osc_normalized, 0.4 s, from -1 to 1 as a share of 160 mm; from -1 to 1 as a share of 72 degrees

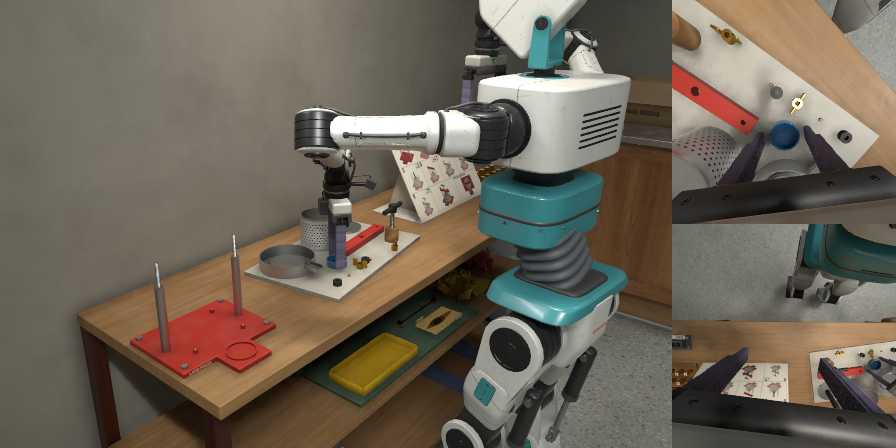R 350 -200 351, 0 0 -100, 0 100 0, 128. L 440 255 35, 0 0 -100, -86 51 0, 72. Base. Camera -570 1174 645, 69 -63 -36, -67 -74 0

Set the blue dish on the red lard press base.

[0.000, 0.000, 0.000, 0.000, 0.000, 0.000, -1.00, 0.002, 0.003, -0.022, 0.000, 0.000, 0.000, 0.50, 0.000, 0.000, 0.000]
